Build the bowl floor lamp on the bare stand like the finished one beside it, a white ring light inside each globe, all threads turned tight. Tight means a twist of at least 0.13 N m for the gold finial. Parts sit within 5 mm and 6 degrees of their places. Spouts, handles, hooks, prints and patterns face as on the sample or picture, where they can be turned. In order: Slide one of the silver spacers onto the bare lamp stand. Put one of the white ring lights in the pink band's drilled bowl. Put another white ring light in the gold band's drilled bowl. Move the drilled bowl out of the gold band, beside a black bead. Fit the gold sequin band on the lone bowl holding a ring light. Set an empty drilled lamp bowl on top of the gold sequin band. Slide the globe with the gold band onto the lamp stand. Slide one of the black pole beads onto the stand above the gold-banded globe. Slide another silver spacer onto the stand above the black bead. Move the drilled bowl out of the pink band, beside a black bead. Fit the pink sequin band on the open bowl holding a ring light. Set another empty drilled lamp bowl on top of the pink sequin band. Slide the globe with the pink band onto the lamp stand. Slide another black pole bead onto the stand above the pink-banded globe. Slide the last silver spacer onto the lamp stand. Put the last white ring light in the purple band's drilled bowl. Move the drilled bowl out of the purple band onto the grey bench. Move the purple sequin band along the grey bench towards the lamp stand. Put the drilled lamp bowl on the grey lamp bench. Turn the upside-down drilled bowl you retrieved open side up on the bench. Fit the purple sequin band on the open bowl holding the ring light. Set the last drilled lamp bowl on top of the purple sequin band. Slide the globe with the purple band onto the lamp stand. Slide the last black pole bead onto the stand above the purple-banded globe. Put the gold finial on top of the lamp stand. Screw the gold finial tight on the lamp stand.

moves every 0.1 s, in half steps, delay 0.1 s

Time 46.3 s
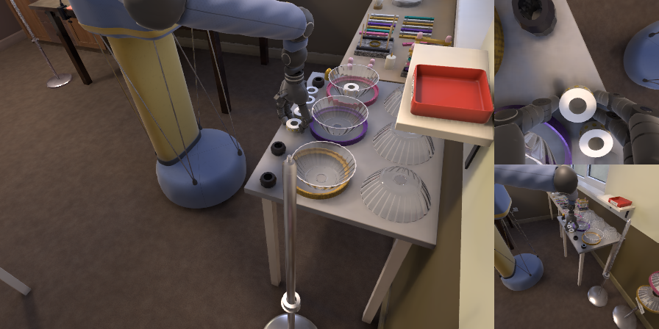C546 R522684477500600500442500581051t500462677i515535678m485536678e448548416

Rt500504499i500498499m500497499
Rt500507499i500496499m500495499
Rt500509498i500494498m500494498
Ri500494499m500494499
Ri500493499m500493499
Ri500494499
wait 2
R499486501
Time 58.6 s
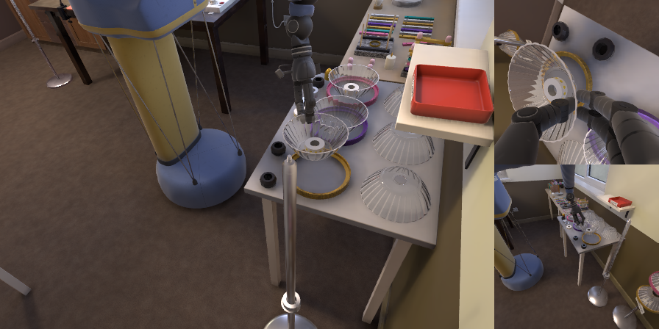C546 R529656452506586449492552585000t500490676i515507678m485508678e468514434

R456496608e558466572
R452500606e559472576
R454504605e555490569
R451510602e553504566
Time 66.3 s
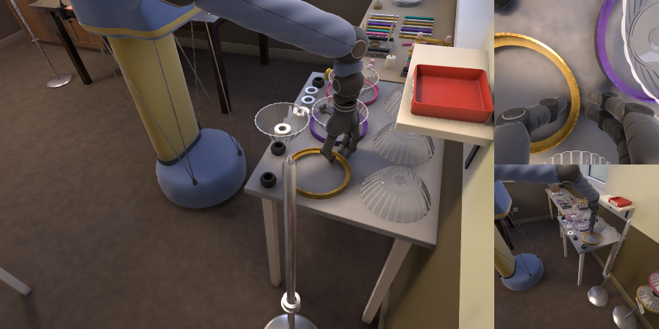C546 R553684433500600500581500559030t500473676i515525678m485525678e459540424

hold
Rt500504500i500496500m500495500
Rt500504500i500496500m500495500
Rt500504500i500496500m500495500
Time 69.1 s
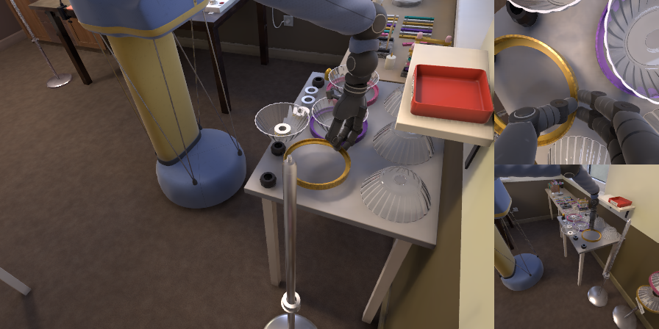C546 R553672433486599490579517558000t500490673i515508677m485508677e470534433

R477418523499494501500e482448492
R469420543500492500500e478446490
R458430564501494501500e474452488
R452448582500492503500
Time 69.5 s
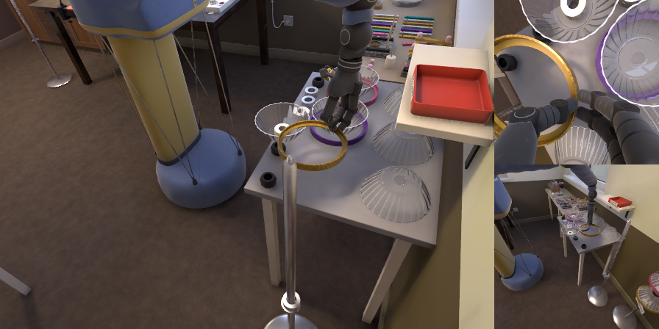C546 R547656440487599489577517562000t500490673i515508677m485508677e464522430

R453468595500492503500
R454486605501492501500
R455496606501492501500e508498506
R459506608501492501500e518500514
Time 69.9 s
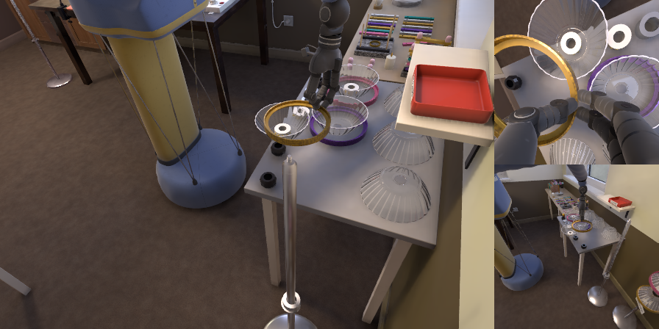C546 R537650460488599488573517566000t500490673i515508677m485508677e461516428

R464510607501492501500
R465516603501492501500
R470516590501494501500
R478512565
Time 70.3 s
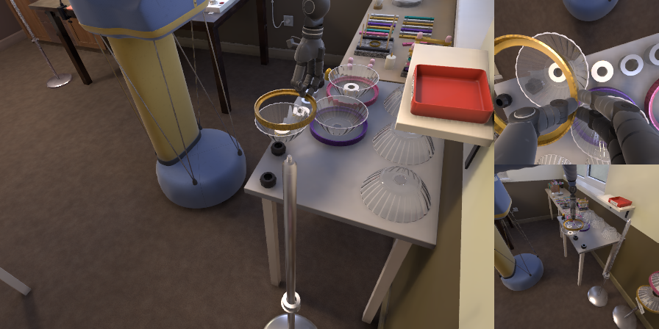C546 R530653481488599487569517570000t500490673i515508677m485508677e465517431

R485508543
R493502519
hold
R500496503
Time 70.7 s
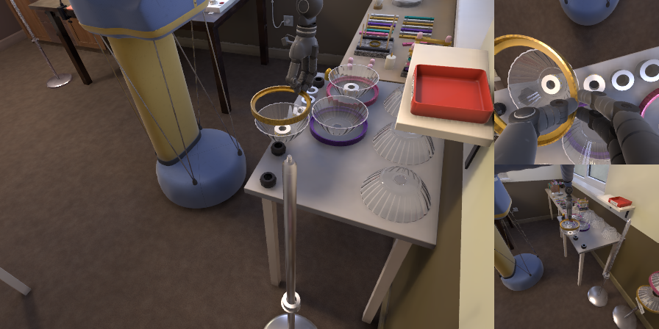C546 R527655488488599488569517571000t500490673i515508677m485508677e468519434

hold
hold
R497496500501498499500
R495494497505498493500
R492492491511500488500e449500457
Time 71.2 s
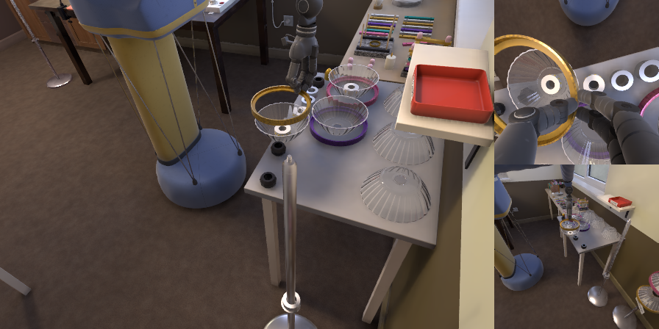C546 R527655488489599489568516571000t500490673i515508677m485508677e468519433

R489492488517500483500
R489492488517500483500
R489494491515500484500
R495504497509500489500
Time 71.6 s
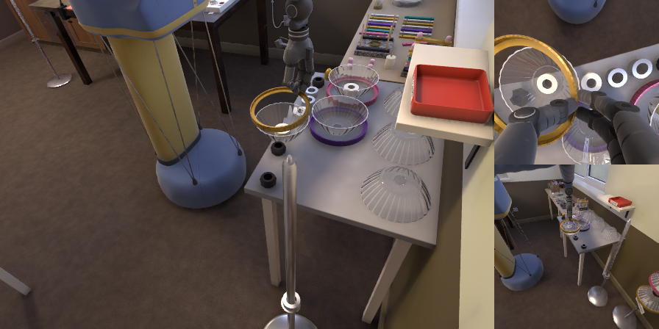C546 R525654486501600499569500572000t500490673i515508677m485508677e455520423

R497514500506500495500
R504518507501500499500
R505516509
R509510513497500503500
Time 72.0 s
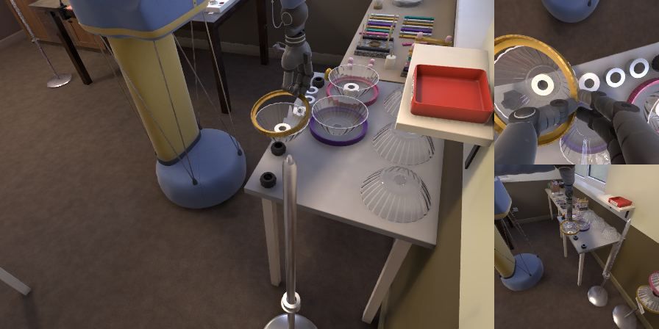C546 R526657486504600503569495572000t500490673i515508677m485508677e449524418

R509506513497500503500
R508512512494500505500
R505520509490500509500
R506524510488500511500
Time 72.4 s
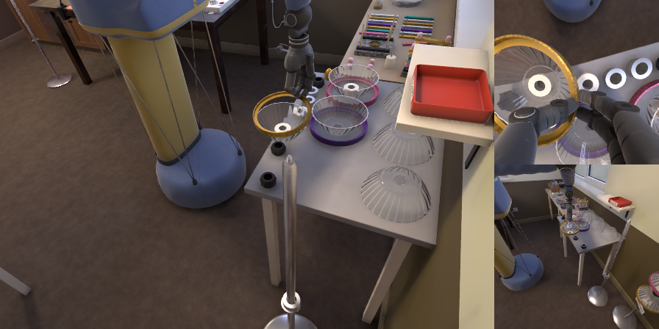C546 R527659487502600501569498572000t500490673i515508677m485508677e454525421

R507522507488500511500e555506542
R504520507490500509500e547502538
R502518506488500508500e542510532
R498516504491500508500e532516525
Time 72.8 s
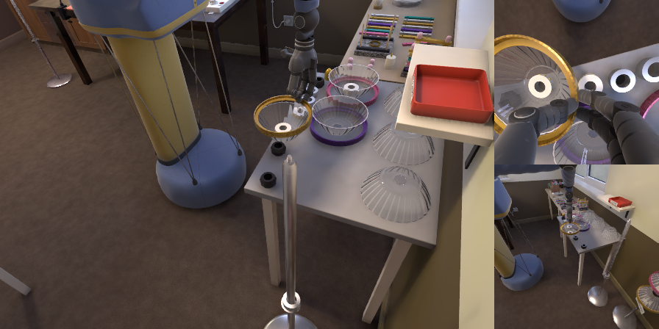C546 R528666488493599492569511572000t500490673i515508677m485508677e465525430

R500508503494500505500t500516492i500486493m500486493e523506520
R499506501t500505498i500495498m500495498
Rt500499500i500501500m500501500
R500494503t500498500i500502500m500502500
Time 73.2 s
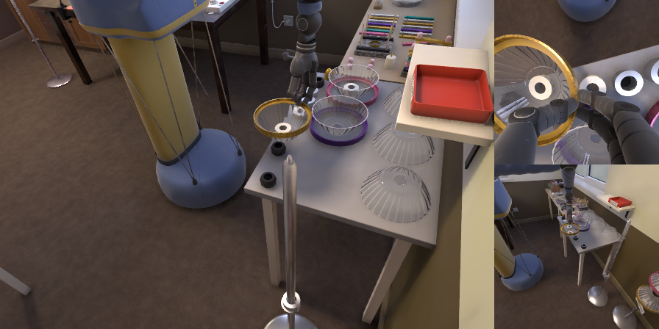C546 R528668488490599488568515571000t500490674i515509677m485509677e470527434

Rt500497500i500503500m500503500
Rt500496500i500504500m500504500
Rt500486501i500513500m500512500
Rt500488502m500512500
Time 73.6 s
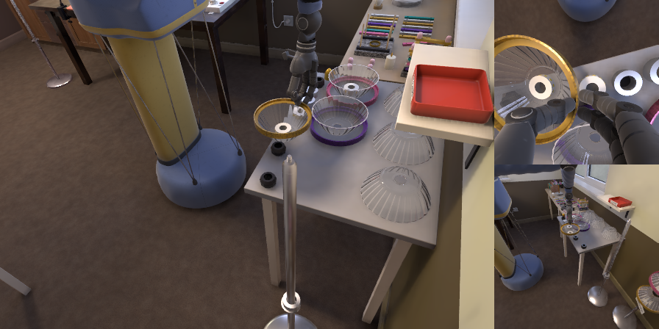C546 R528667489490599488568515571005t500486674i515513677m485513677e470527434

Ri500510501m500510501
Rt500497502
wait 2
R499494501
hold
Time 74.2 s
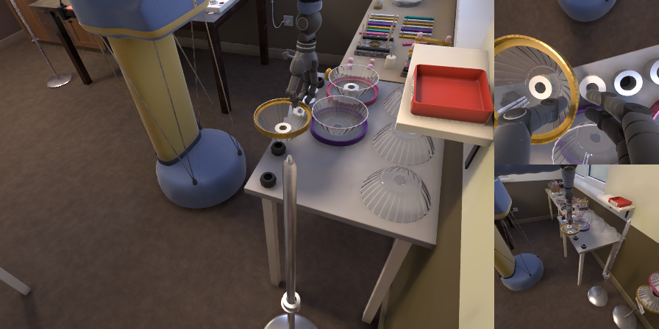C546 R528667488490599488568515571027t500474677i515524678m485524678e470527434

R500494503
R500494503
R500492503
hold
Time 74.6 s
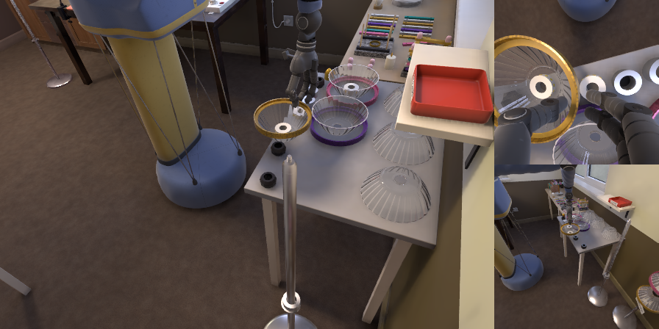C546 R528667488490599488568515571027t500474677i515524678m485524678e470526434

R498494504
hold
hold
hold
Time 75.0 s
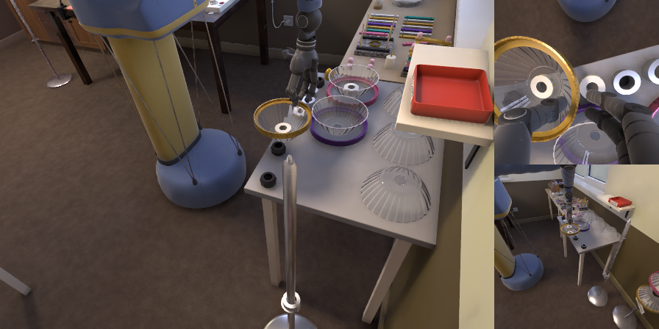C546 R528666489490599488568515571027t500474677i515524678m485524678e470526434

R500486503
R500472503t500496500i500504500m500504500
R499460501t500489500i500511500m500512500
R500454500t500489500m500511500
R506454492499498499500
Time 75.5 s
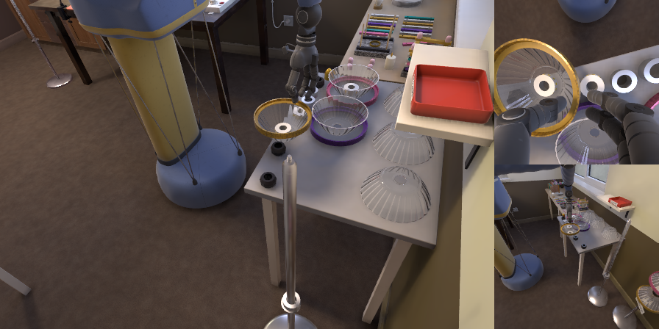C546 R528661489490599488568515571035t500471677i515528678m485528678e469523433

R513460481497498497500
R521468466496496496500e486474493
R530474449496492493500
R541484432494490490500
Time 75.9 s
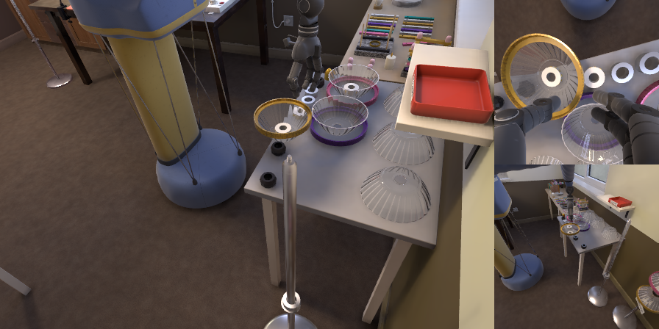C546 R531653484493599487567515572050t500463677i515535678m485535678e466517432

R548492418494488487500
R551494410494484484500e466496474
R551496410493482483500e466498474
R554496407491482481500e465504472
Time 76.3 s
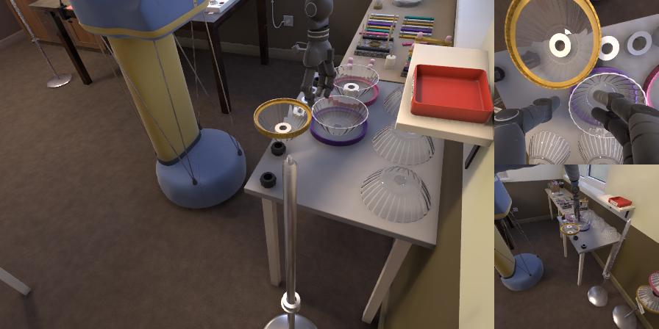C546 R541652467503599483561512578050t500463677i515535678m485535678e460515428

R552498408493482480500e458512468
R552498408493480477500e453514464
R551496407493480477500e454516466
R551492410494480478500e448524463
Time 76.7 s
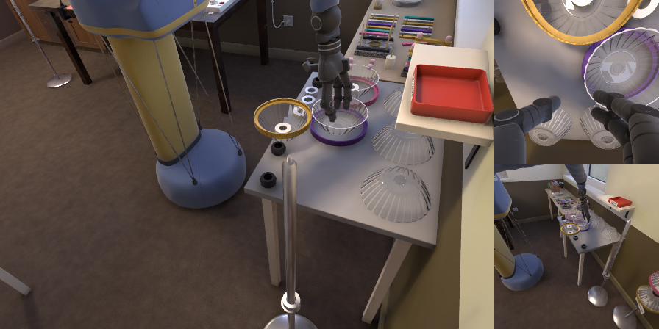C546 R553652447518596480552508585050t500463677i515535678m485536678e452516422

R552492408496480477500e443548457
R552494408497480479500e446554460
R554494410496482480500
R556494413497484481500
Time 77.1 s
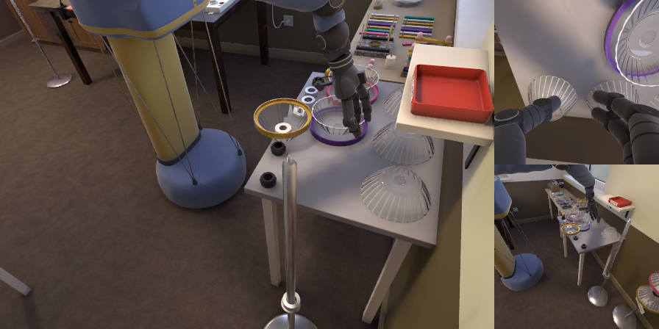C546 R565651427534592482540503592050t500463677i515535678m485536678e442522414

R553496421498486483500
R548506434498488486500e495532494
R541514450498490489500e513530502
R530520471499494493500
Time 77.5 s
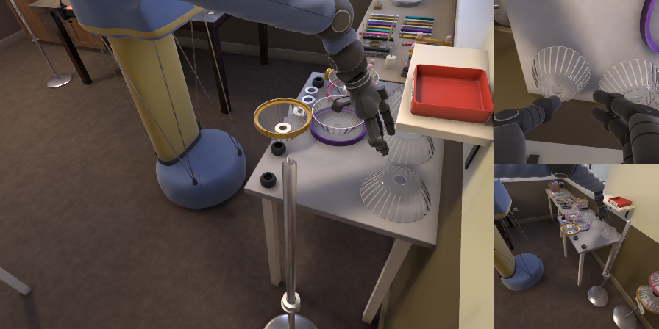C546 R576651410546588485530501595050t500463677i515535678m485536678e439528412

R519516486500496494500
R509508498
hold
hold
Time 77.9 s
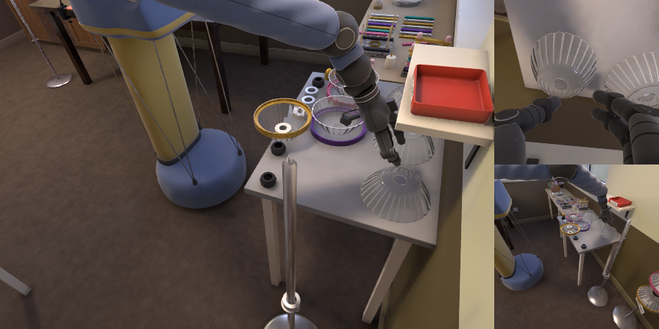C546 R581655405549586487527500596050t500463677i515535678m485536678e440531412

hold
R504508502
R511522498
R519540497
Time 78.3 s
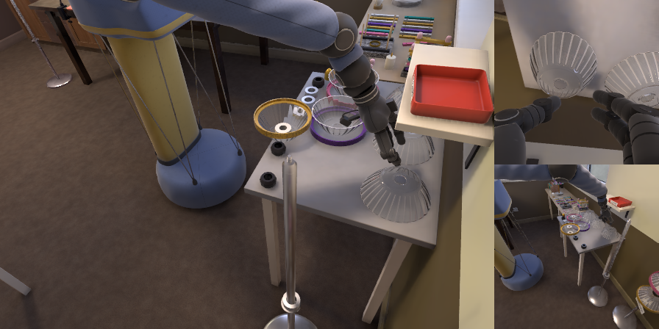C546 R582656405550586486527500596050t500463677i515535678m485536678e441532412

R524548497
R518544500
R510530499e521528511
R504524502e519520510
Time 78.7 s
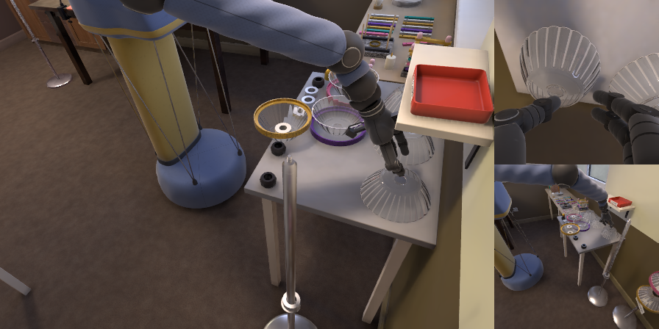C546 R586666404549586487527499596050t500463677i515535678m485536678e446539415

R501520504
R495514507499500501500
R490506509500500506500
R479502521502500511500
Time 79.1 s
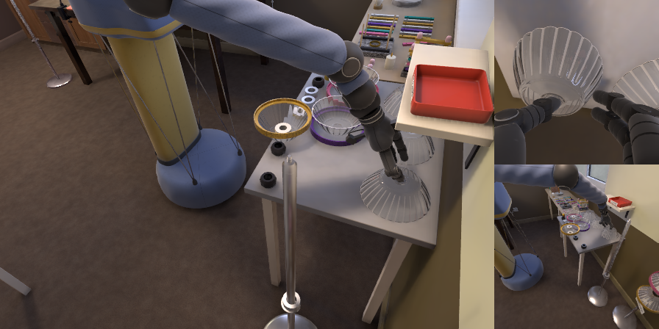C546 R586671404549586486527500596050t500463677i515535678m485536678e448542416

R468500531505500517500
R456500541507500523500
R449502548508502527500
R446502550511500530500e533484522
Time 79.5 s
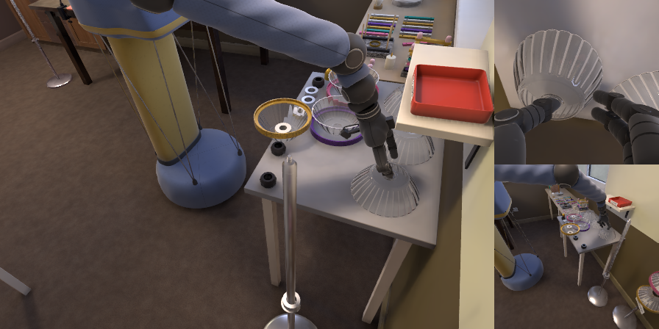C546 R580672410539591489527500596050t500463677i515535678m485536678e450539417

R447504552514500531500
R446500550515498529500
R446498548519498528500
R451496544520498525500
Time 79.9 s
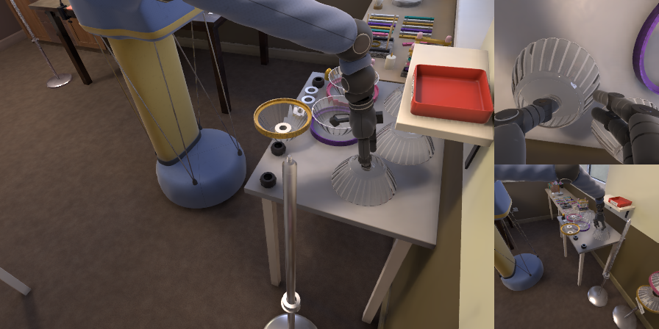C546 R568673420520598497527497596050t500463677i515535678m485536678e454536420

R458496540517500522500
R470494529513500515500
R482496519508500509500
R488498508
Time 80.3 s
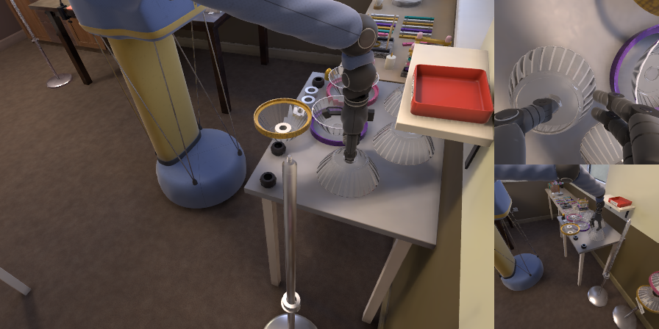C546 R559673428506599509527490596050t500463677i515535678m485536678e456536421

hold
R500498503501500501500
Ri500496500m500496500
R500498503i500495500m500495500
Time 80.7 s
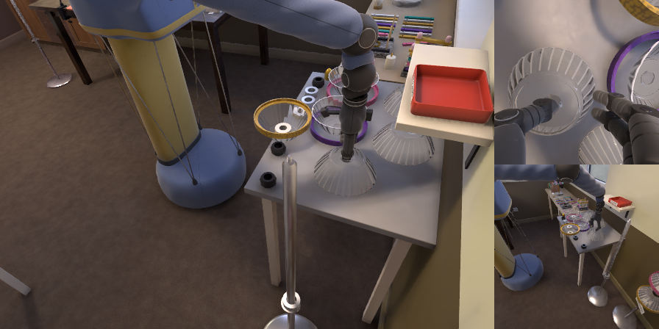C546 R558672429503599511527489596050t500463677i515535678m485536678e456536422

Ri500495500m500495500
Ri500495500m500495500
Ri500495500m500495500
Ri500495500m500495500
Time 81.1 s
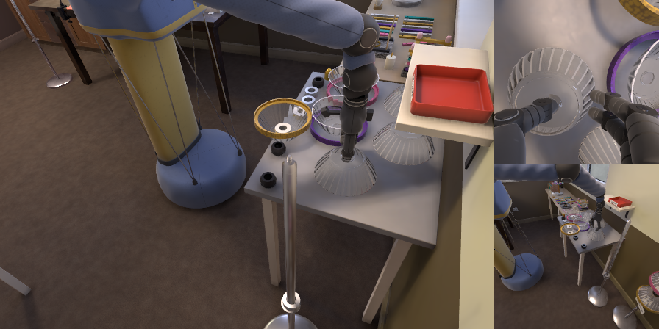C546 R558673429503599511527489596045t500463677i515530678m485530678e456536422

Ri500495500m500495500
Ri500495500m500495500
Ri500495500m500495500
Ri500495500m500495500
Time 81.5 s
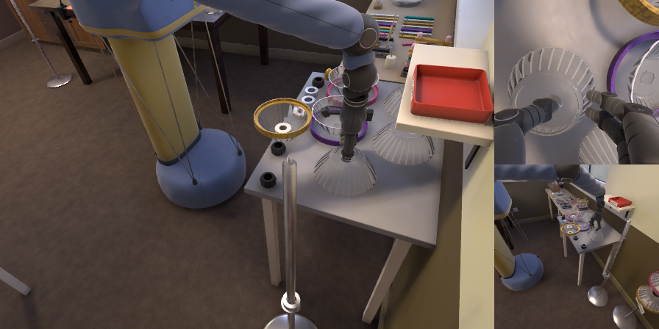C546 R558673429503599511527489596039t500463677i515524678m485524678e456536422

Ri500495500m500495500
Ri500495500m500495500
Rt500503499i500499499m500499499
Rt500506499i500498499m500498499
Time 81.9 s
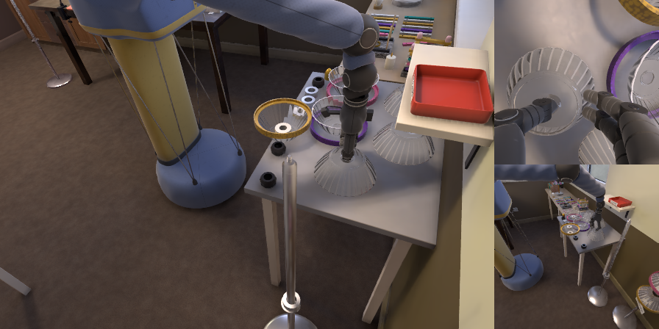C546 R558673429503599511527489596035t500462677i515519678m485520679e456536422

Rt500510498i500496498m500496498
Ri500495498m500495498
Ri500494498m500494498
Ri500493498
hold
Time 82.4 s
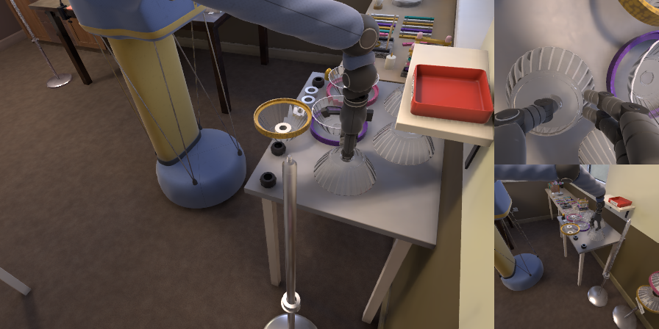C546 R558673429503599511527488596033t500465676i515520678m485520678e456536422

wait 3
R499498501
hold
hold
R499488501e508496506
R499478501e509486508
R498460504e503480503
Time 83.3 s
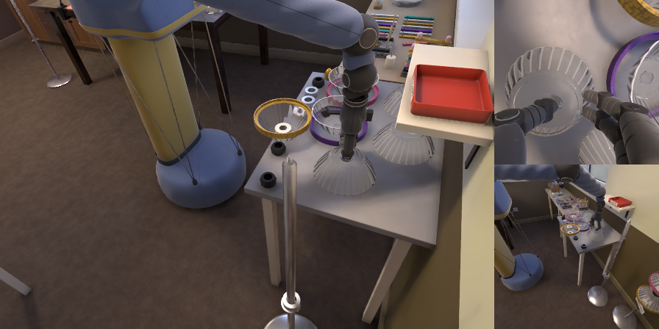C546 R557672428503599511527488596032t500465676i515519678m485520678e456535422

R497448505
R494442505
R487440509
R474434515
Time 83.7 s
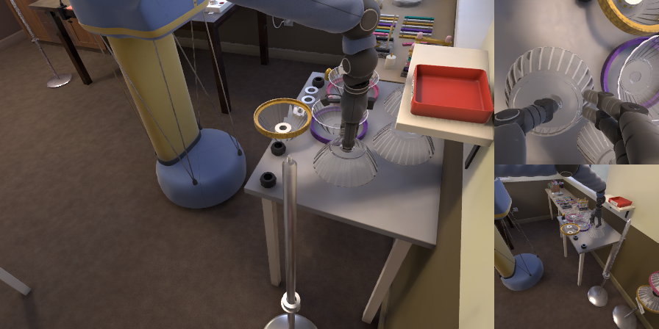C546 R556661429504599511527488596032t500465676i515519678m485520678e454529420

R460426524501500501500
R448426538503500500500e450460477
R440432553e448464477
R435446565504500502500e449472478
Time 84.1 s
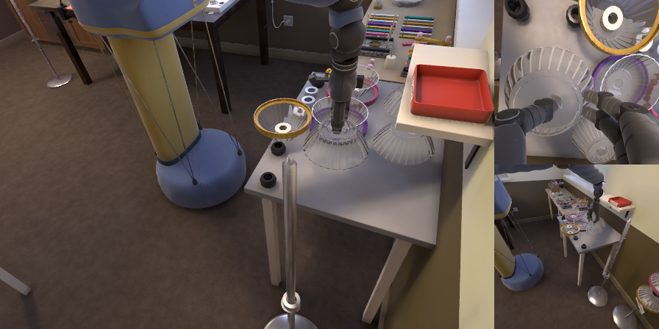C546 R548647435504599512527488595032t500465676i515519678m485520678e444520416

R437460574506500500500e453482480
R441474581
R444486587504498502500
R448500592504500502500
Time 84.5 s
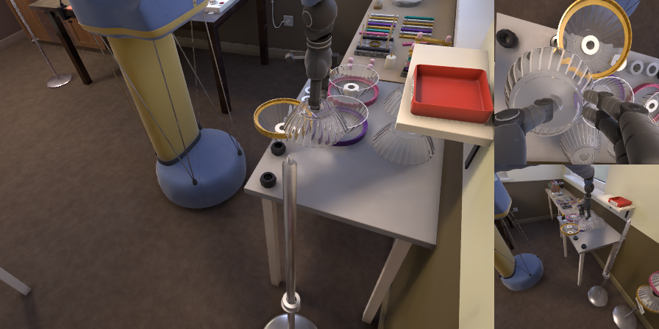C546 R534640450505599513527486595032t500465676i515519678m485520678e433515411

R450508595506500500500e488512492
R455512585
R461514574
R474512552
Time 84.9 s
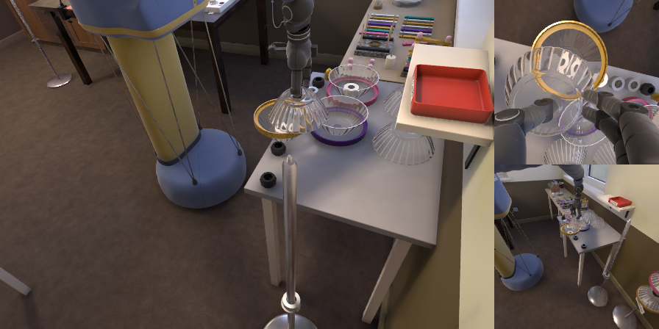C546 R524642468505599516527484595032t500465676i515519678m485520678e430516410

R484508536
R492502518
hold
hold
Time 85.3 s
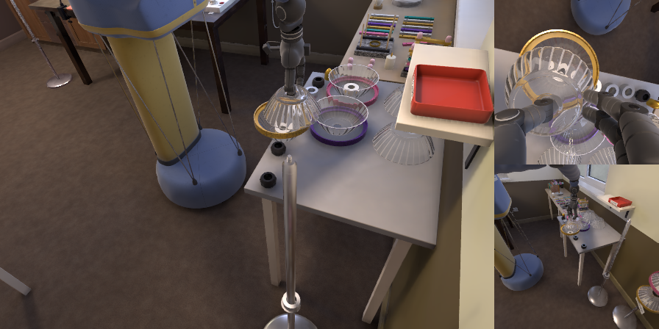C546 R521644474505599516527483595032t500465676i515519678m485520678e430518409

hold
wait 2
R501498504
hold
hold
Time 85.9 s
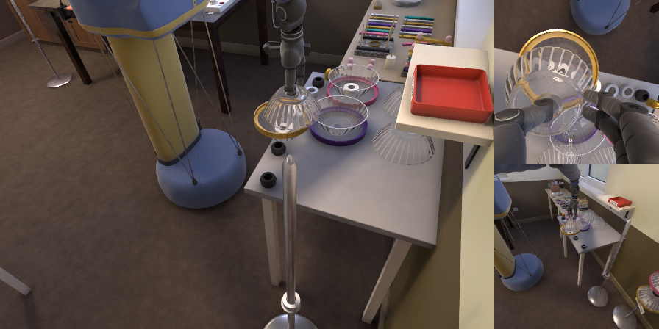C546 R521644474504599516527483595032t500465676i515519678m485520678e431518409

hold
R495498507497500500500
R492498512493500501500
R484502522487500503500
R477506531483500505500e542486524
